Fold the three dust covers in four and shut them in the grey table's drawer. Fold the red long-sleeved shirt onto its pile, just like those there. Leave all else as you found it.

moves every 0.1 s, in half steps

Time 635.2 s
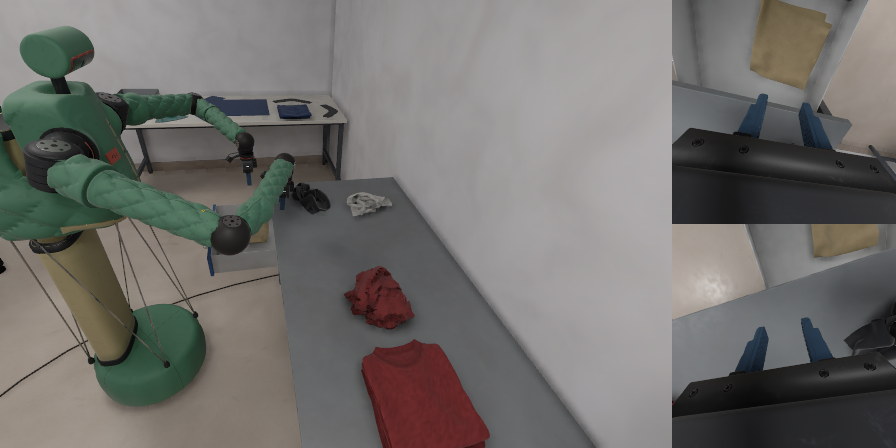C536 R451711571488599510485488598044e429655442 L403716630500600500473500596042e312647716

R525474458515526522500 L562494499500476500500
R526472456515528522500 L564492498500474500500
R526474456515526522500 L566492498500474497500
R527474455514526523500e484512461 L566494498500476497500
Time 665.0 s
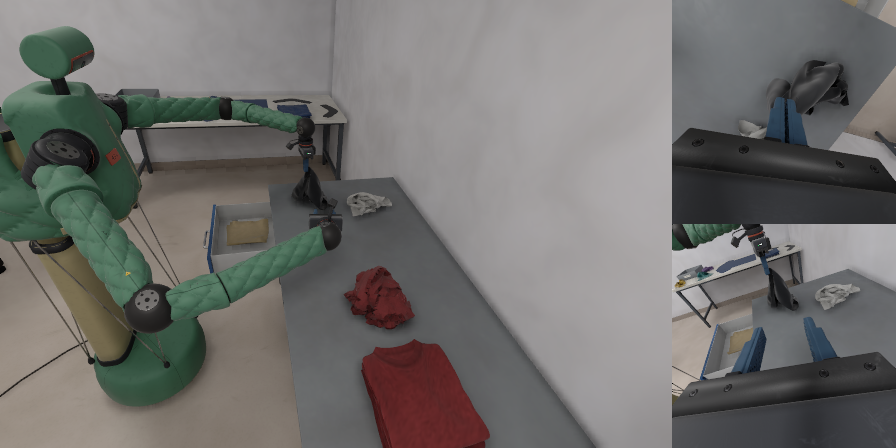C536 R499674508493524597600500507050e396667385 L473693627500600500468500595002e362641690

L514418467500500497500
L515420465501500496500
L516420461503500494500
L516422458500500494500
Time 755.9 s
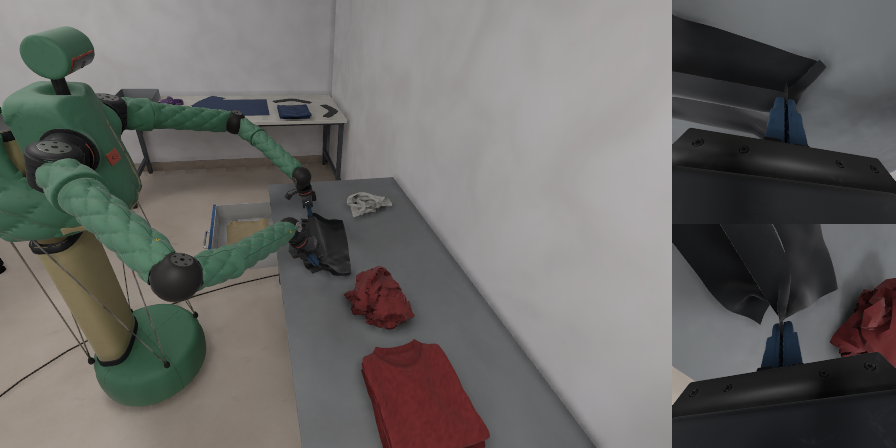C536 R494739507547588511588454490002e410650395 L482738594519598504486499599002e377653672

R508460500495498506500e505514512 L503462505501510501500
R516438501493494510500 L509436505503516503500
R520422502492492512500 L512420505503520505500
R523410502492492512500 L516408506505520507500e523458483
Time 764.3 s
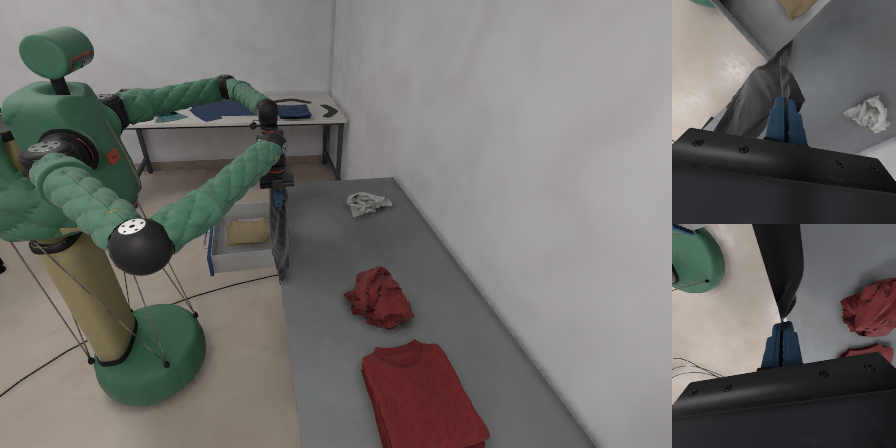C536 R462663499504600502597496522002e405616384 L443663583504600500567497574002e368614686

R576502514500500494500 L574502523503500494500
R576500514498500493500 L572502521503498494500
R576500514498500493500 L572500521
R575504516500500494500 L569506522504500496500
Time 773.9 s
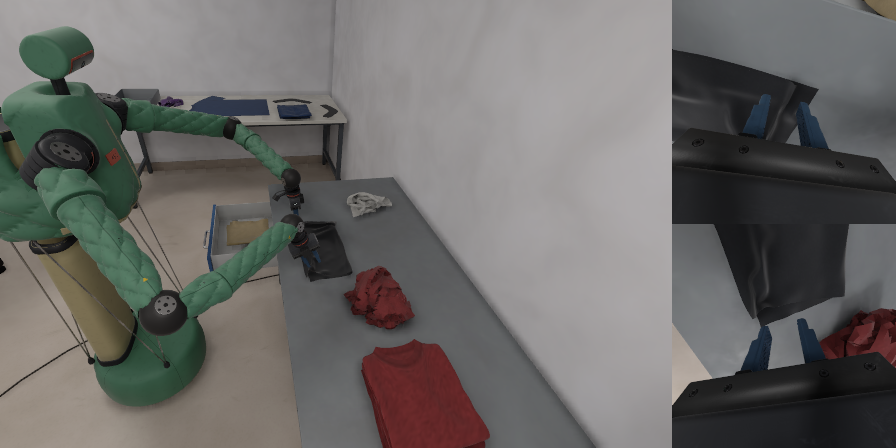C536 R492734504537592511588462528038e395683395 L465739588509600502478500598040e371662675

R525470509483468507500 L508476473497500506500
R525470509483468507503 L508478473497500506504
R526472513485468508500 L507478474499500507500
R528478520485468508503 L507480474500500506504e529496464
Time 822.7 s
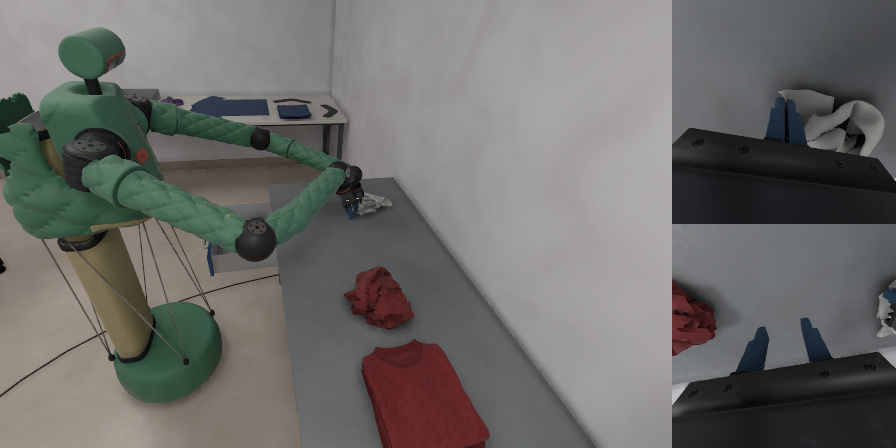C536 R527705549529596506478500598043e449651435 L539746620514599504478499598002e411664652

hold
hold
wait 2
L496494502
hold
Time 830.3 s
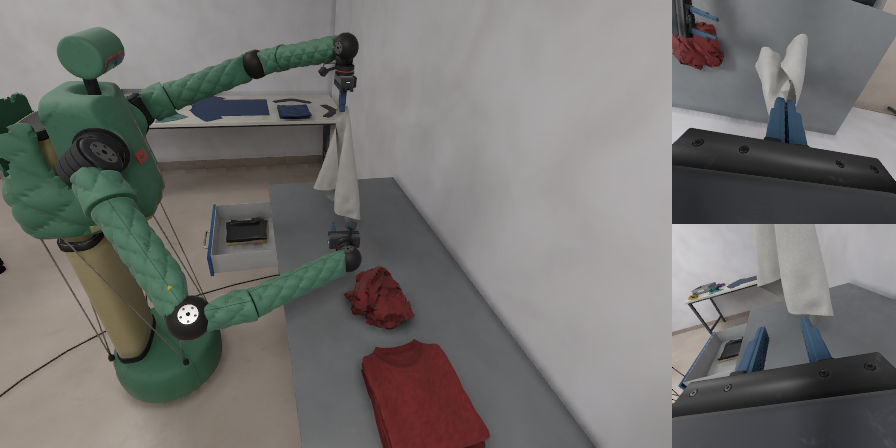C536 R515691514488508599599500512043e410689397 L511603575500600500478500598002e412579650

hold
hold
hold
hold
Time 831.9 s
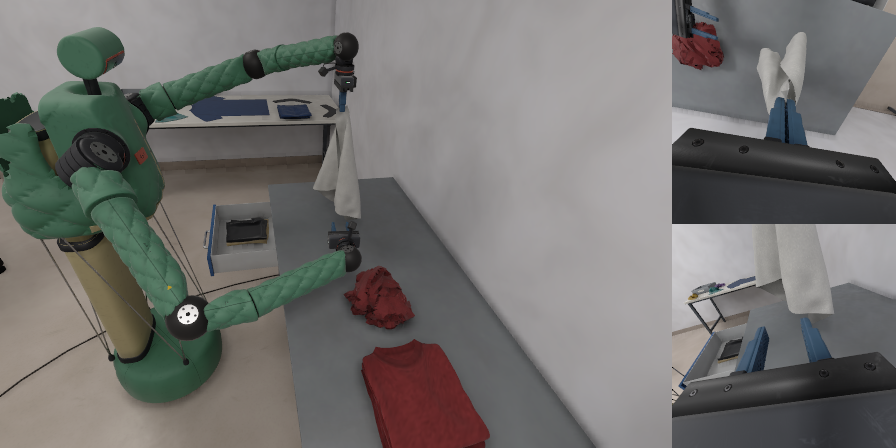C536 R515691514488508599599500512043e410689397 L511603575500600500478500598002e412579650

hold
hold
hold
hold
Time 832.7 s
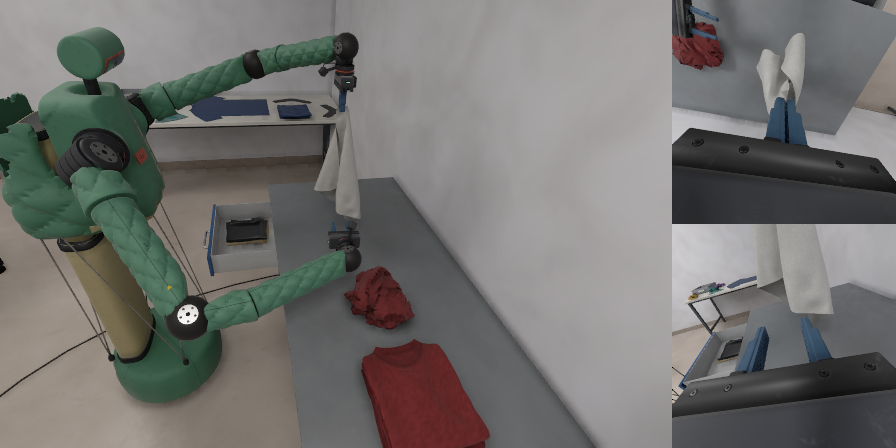C536 R515691514488508599599500512043e410689397 L511603575500600500478500598002e412579650

hold
hold
hold
hold
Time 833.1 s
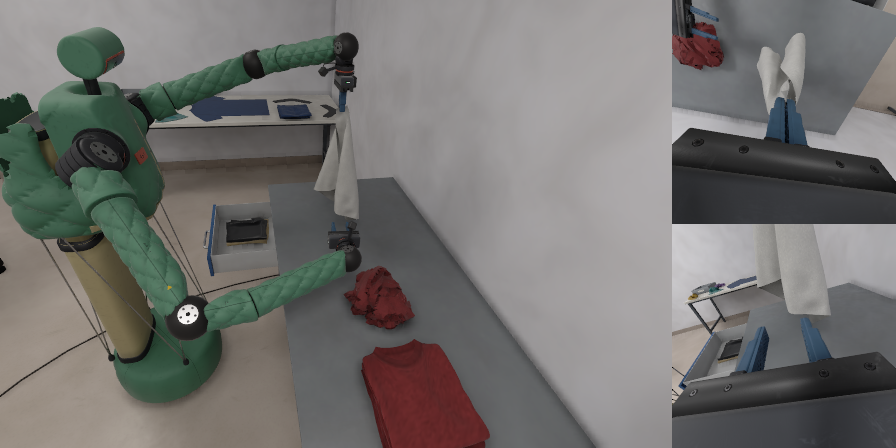C536 R515691514488508599599500512043e410689397 L511603575500600500478500598002e412579650

hold
hold
hold
hold
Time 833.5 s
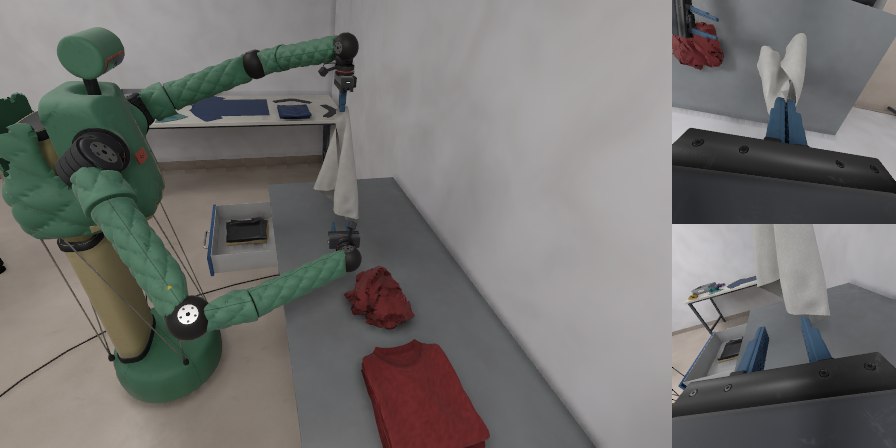C536 R515691514488508599599500512043e410689397 L511603575500600500478500598002e412579650

hold
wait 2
L494496500499496501500
L494496500495490503500
L494496500491482508500
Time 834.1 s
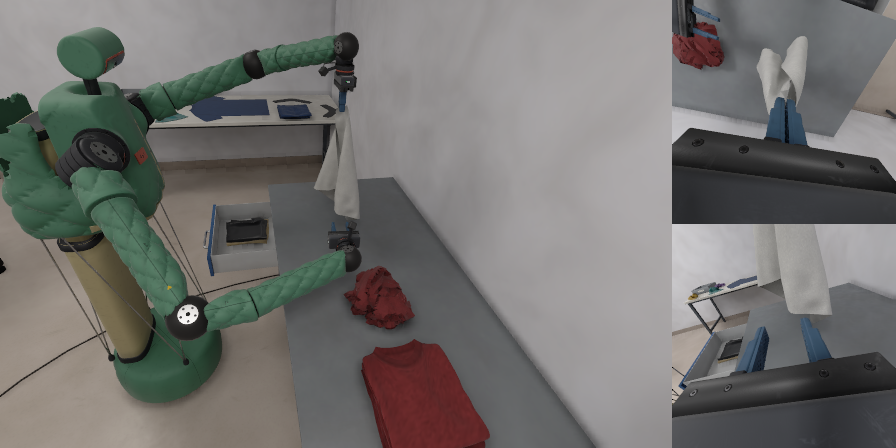C536 R514691514488508599599500512043e410689397 L511602574499600498475501597002e412580650

L494496500486476509500
L496496499486474509500
L496496499486474509500
L494494497487476512500
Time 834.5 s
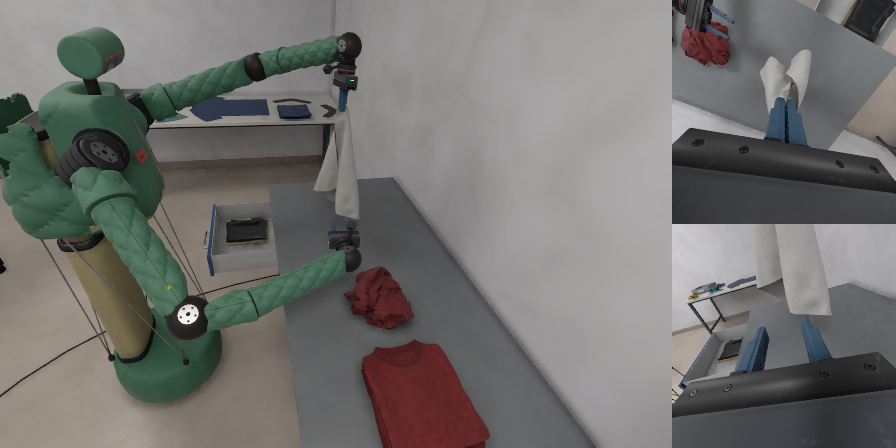C536 R515691514488508599599500512043e410689397 L511602574493599489458507591002e413582650

L494494497487474512500
L496496499485474511500
L496496499486474509500
L496494499485474511500e511516488
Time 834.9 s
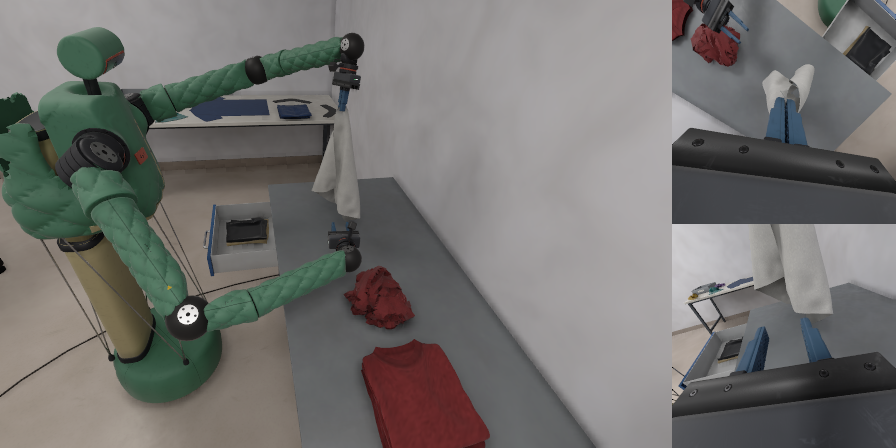C536 R515691514488508599599500512043e410689397 L510602573488597477442512581002e414586651

L494494497486476509500
L496494499486474509500
L496494499485474511500
L499494499485474511500
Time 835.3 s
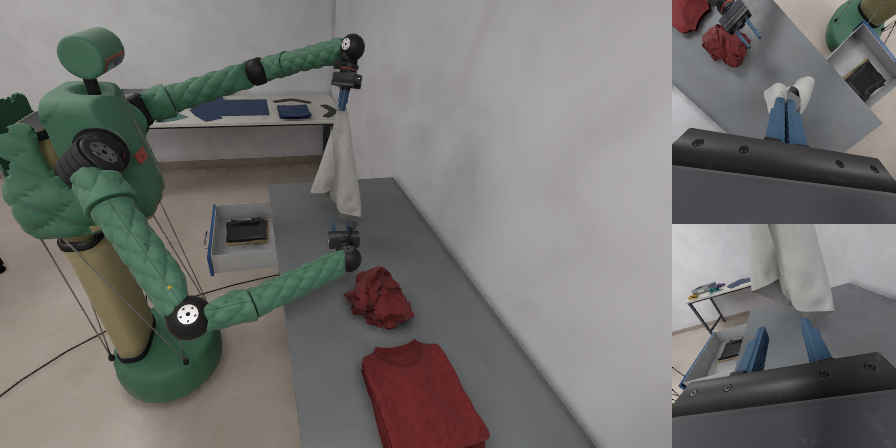C536 R514691514488508599599500512043e410689397 L510601572486593466427514567002e413588654

L497494497485474511500
L497494497486474509500
L496494499487476512500
L497494497485476511500
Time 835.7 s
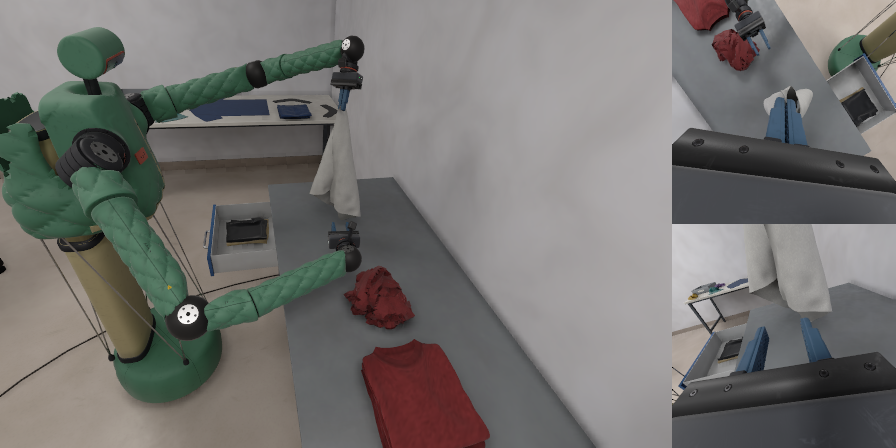C536 R515691514488508599599500512043e410689397 L511601571486588455416513552002e412591657

L497494497485474511500e504514498
L499494499486474509500
L499492499486474509500
L499492499485474511500
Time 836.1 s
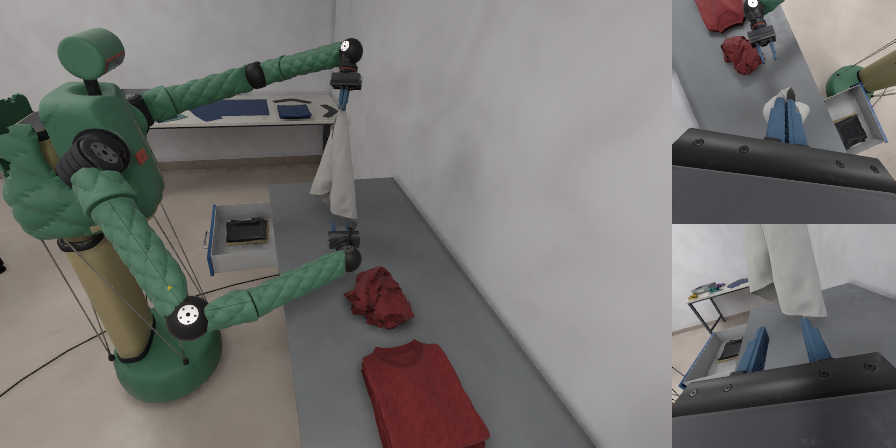C536 R514691514488508599599500512043e410689396 L511600570489582444407511535002e410593661

L499492501485474511500
L499494499485474511500
L499494499487474512500
L500494500488474511500
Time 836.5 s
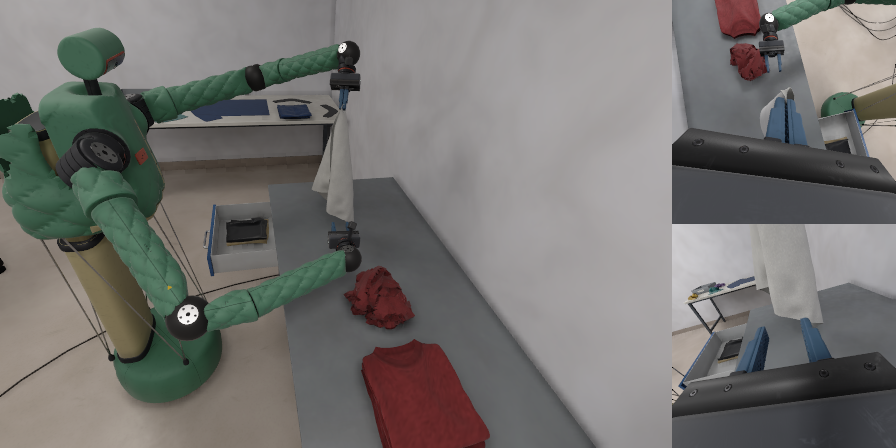C536 R515691514488508599599500512043e410689397 L511600570494576435401506516002e409597665

L500492500486476509500
L499494499488480508500
L497494500492486506500
L496496502495492503500
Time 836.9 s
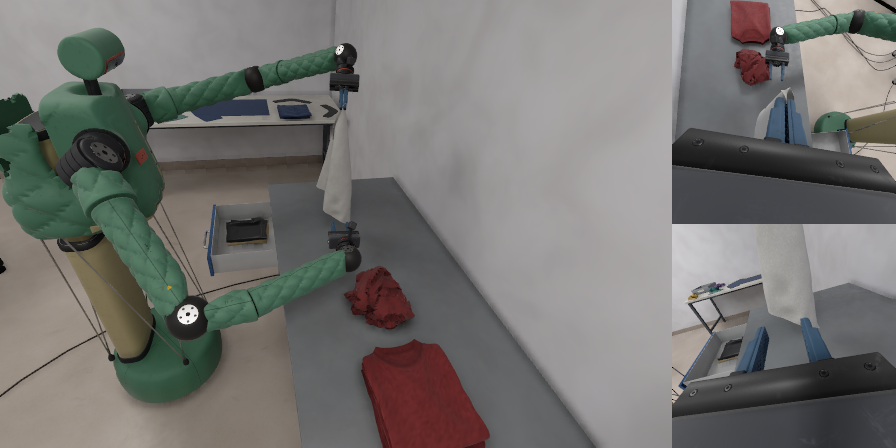C536 R514691514488508599599500512043e410689396 L512599570499570429400500502002e407599669

hold
hold
hold
hold
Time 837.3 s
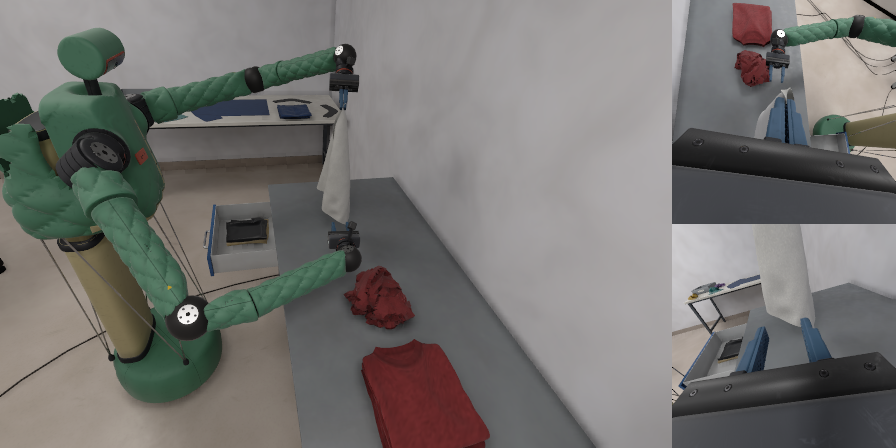C536 R515691514488508599599500512043e410689397 L512599570500569428400500500002e406600670

hold
L497496503
hold
hold
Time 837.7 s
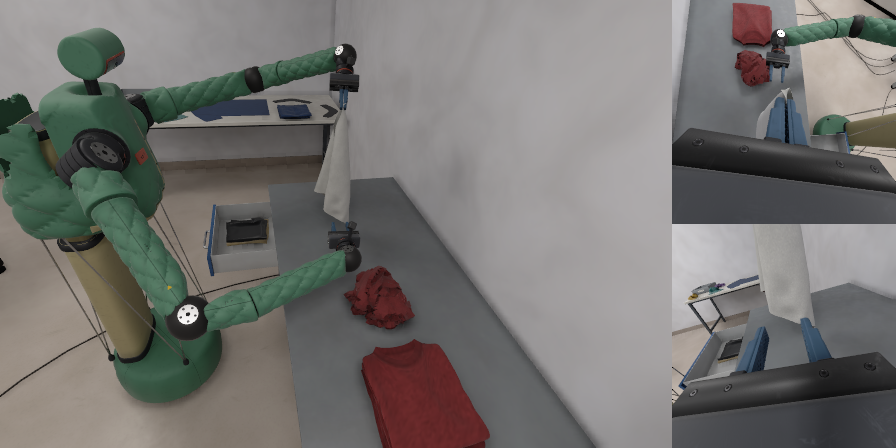C536 R515691514488508599599500512043e410689397 L512599570500569428400500500002e407600669

hold
hold
hold
hold
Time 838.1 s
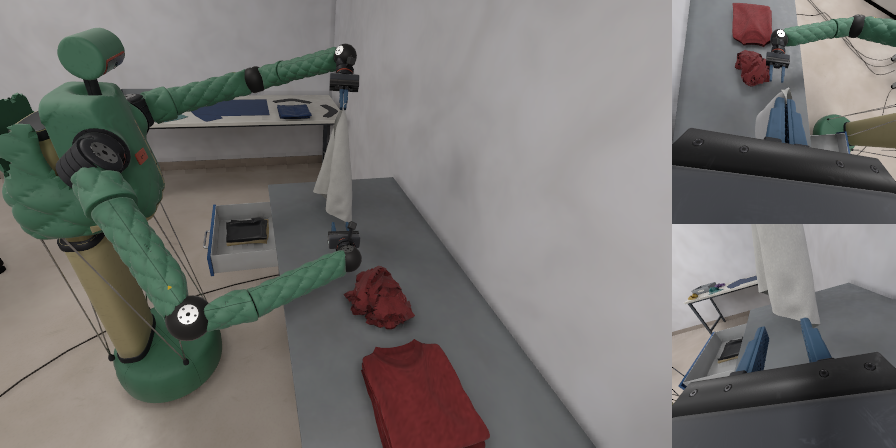C536 R515691514488508599599500512043e410689397 L512599570500569428400500500002e407600669

hold
hold
hold
hold
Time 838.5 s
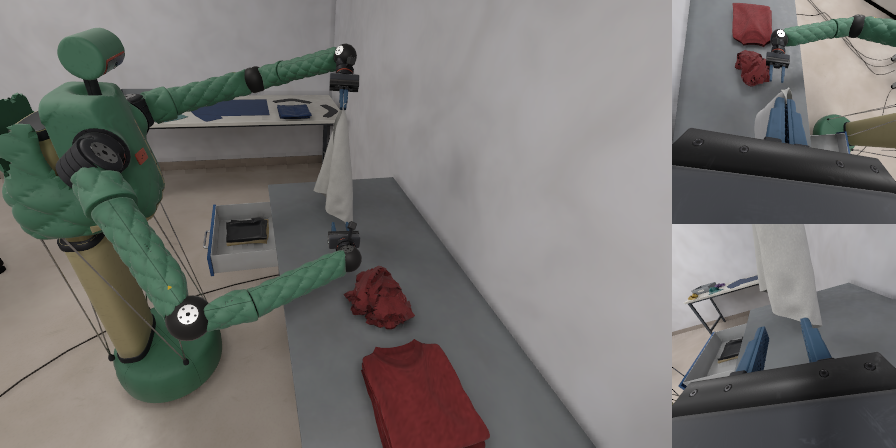C536 R515691514488508599599500512043e410689397 L512599570500569428400500500002e407600669

hold
hold
hold
hold
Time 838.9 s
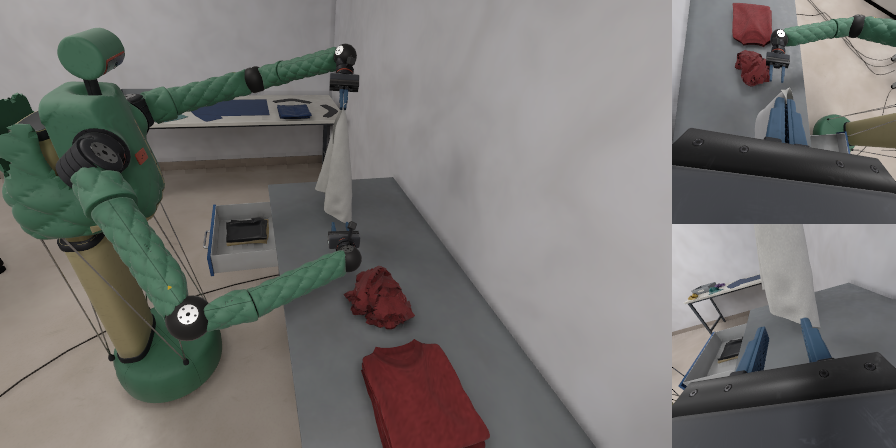C536 R515691514488508599599500512043e410689397 L512599570500569428400500500002e407600669

hold
hold
hold
hold
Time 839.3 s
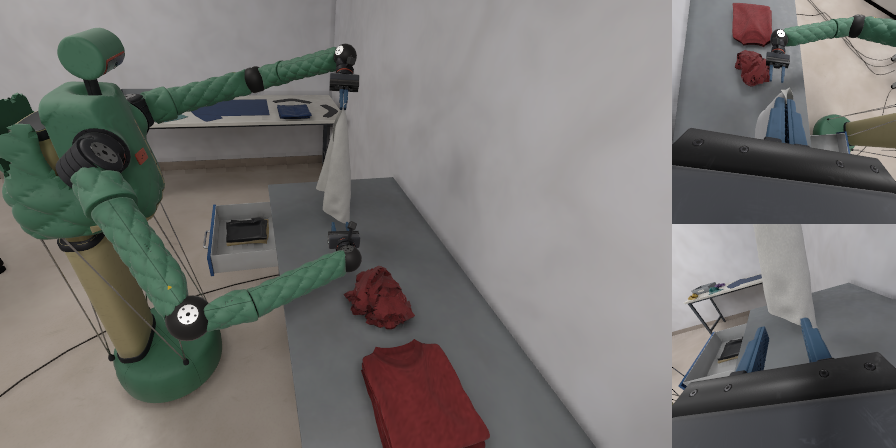C536 R515691514488508599599500512043e410689397 L512599570500569428400500500002e407600669

hold
hold
hold
hold
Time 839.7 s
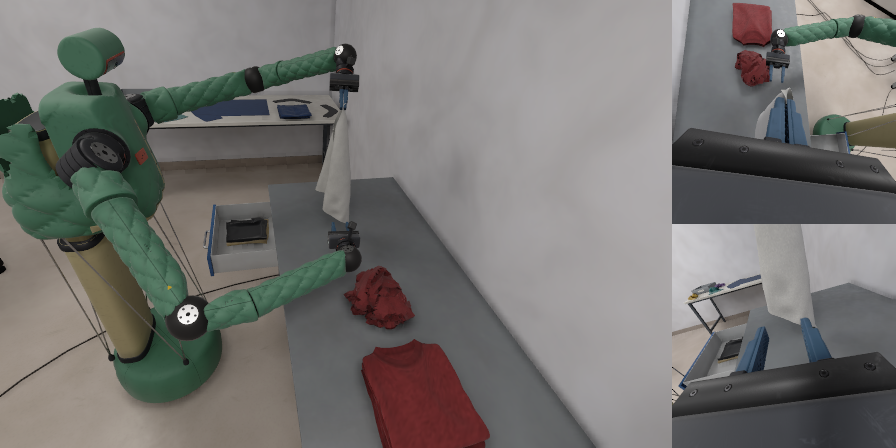C536 R515691514488508599599500512043e410689397 L512599570500569428400500500002e407600669

hold
hold
hold
hold
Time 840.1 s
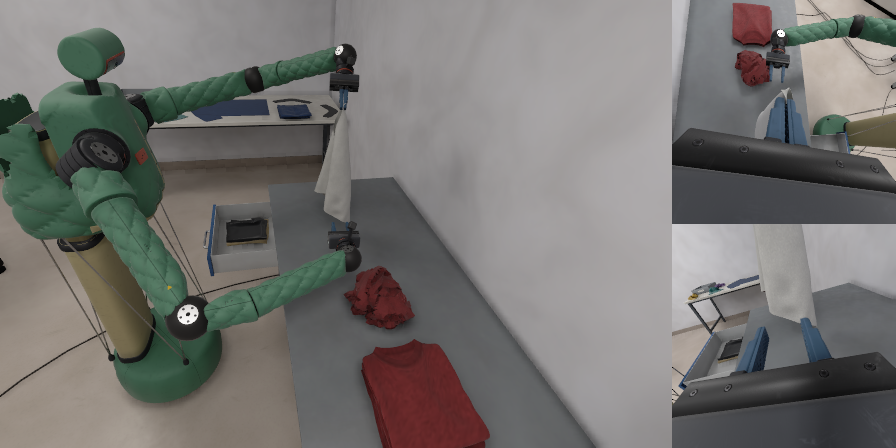C536 R515691514488508599599500512043e410689397 L512599570500569428400500500002e407600669

hold
hold
hold
hold
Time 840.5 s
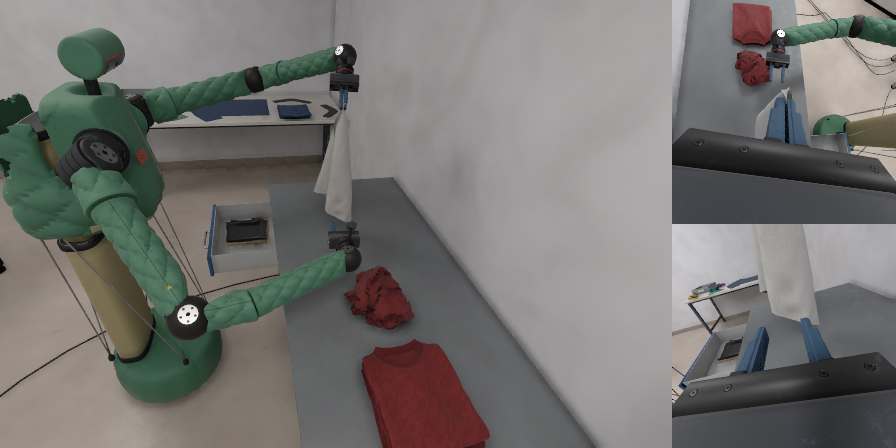C536 R515691514488508599599500512043e410689397 L512599570500569428400500500002e407600669

hold
hold
hold
hold
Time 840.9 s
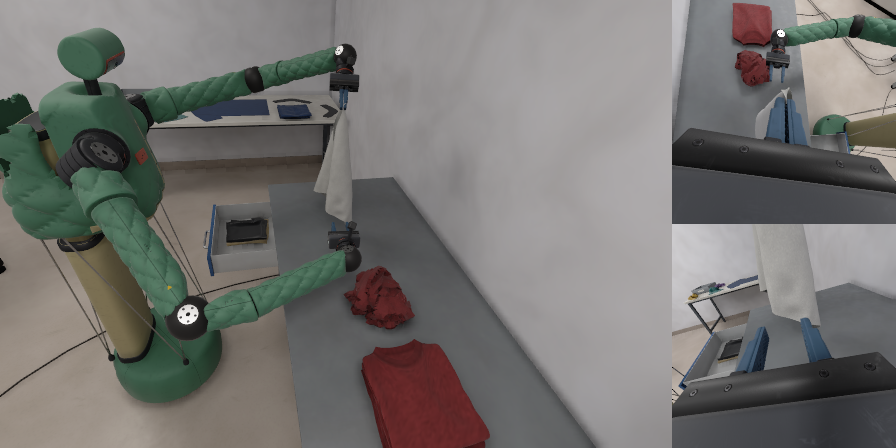C536 R515691514488508599599500512043e410689397 L512599570500569428400500500002e407600669

hold
hold
hold
hold
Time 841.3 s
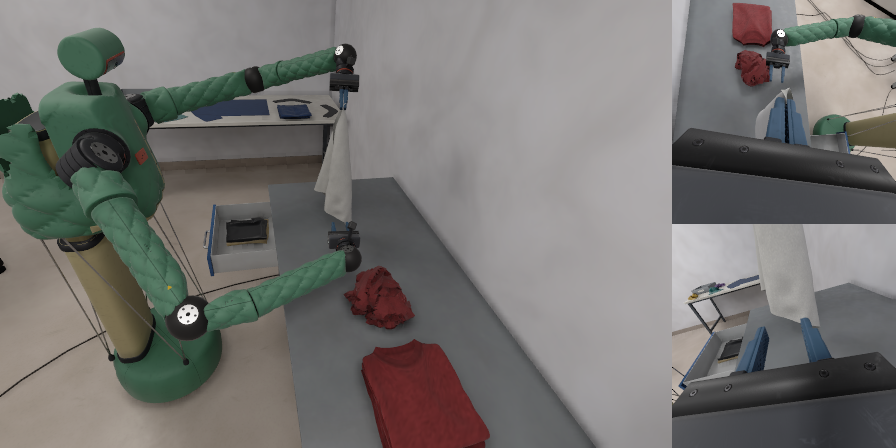C536 R515691514488508599599500512043e410689397 L512599570500569428400500500002e407600669

hold
hold
hold
hold
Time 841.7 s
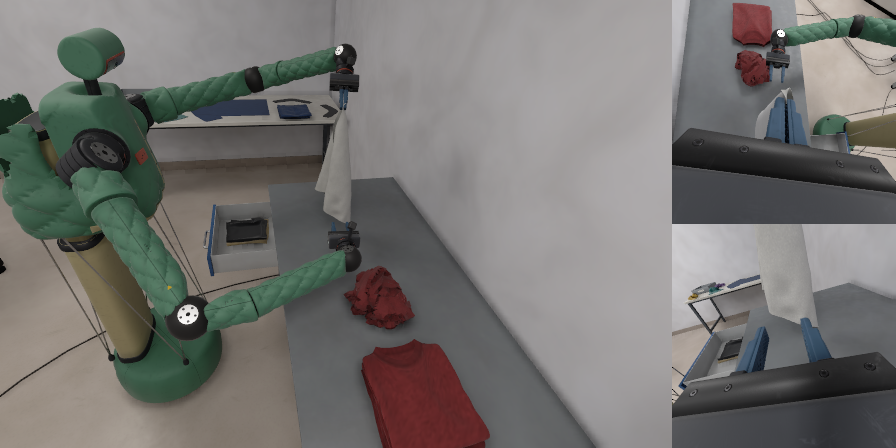C536 R515691514488508599599500512043e410689397 L512599570500569428400500500002e407600669

hold
hold
hold
hold
hold
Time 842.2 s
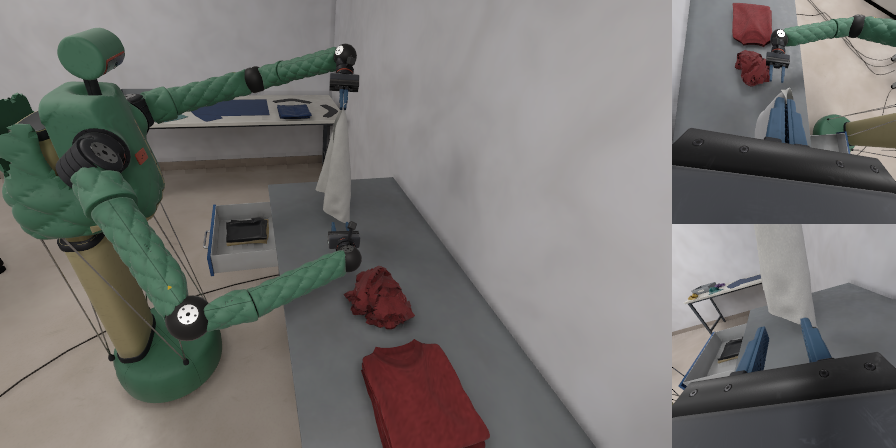C536 R515691514488508599599500512043e410689397 L512599570500569428400500500002e407600669

hold
hold
hold
hold
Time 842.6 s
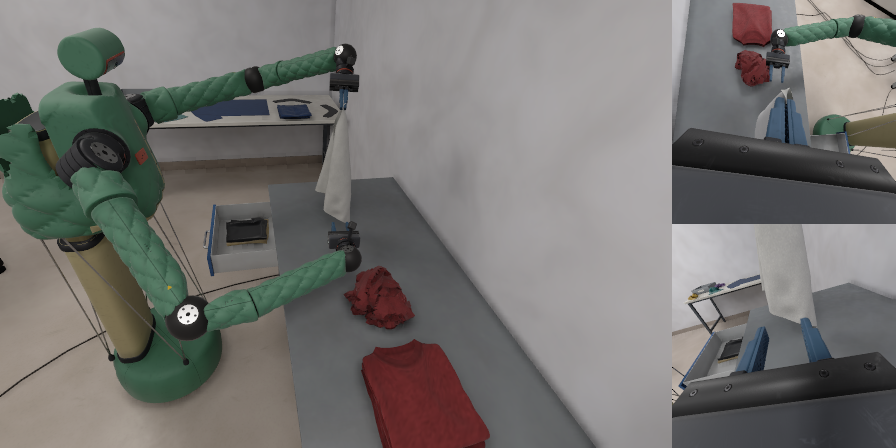C536 R515691514488508599599500512043e410689397 L512599570500569428400500500002e407600669

hold
R495496503500502500505
R483496507500508500500
R470496513500514500512
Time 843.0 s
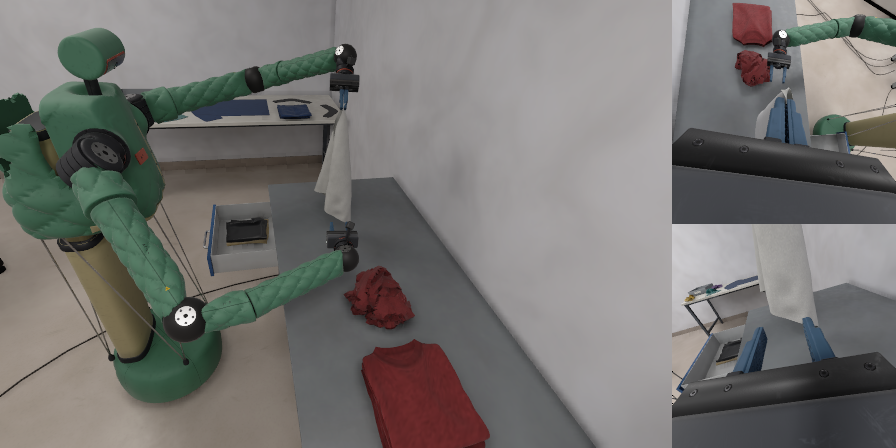C536 R513691514491508599600500509055e409689395 L512599570500569428400500500002e407600669

R452496521500524500500e463506470 L496496502
R438498528500532500506e449504458
R431498529500536500500e446502455
R431500529500536500507e451500459
